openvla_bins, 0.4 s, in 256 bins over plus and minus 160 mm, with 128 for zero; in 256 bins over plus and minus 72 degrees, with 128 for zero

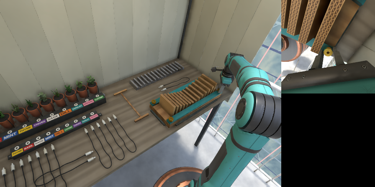R 529 -28 1097, -3 71 70, 27 -67 69, 31. Base. Camera 805, 3 -71 -70

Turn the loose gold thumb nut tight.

128 128 128 130 68 69 72 128 128 128
